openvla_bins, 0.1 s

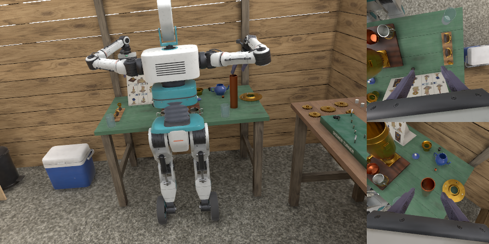R 383 -361 1948, -16 60 78, 86 -30 41, 84. L -396 -354 2090, 10 89 44, -100 9 4, 84. Base. Camera 1619, -10 -89 -45

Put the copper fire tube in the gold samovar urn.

127 130 132 128 129 130 167 128 128 128 128 128 128 167 128 128 128
